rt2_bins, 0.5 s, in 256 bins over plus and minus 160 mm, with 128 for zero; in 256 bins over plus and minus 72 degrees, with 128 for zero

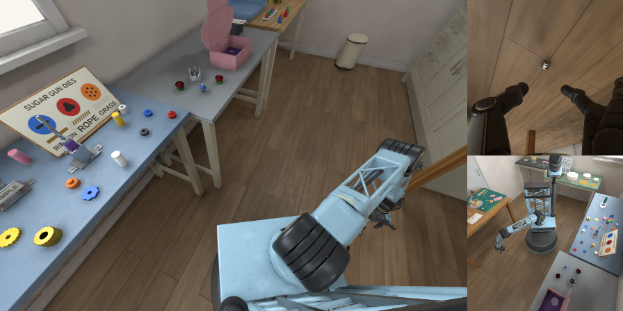R 202 -693 132, -30 -3 -95, -4 -100 4, 63, tips 0 -44 176, 30 125 156, 0 42 178, -30 125 157. Base. Camera 13 195 1302, 58 -7 -81, -11 -99 0

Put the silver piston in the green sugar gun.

0 126 124 92 128 132 105 150 128 128 128 128 128 128 128 128 128 128 128 128 128 128 128
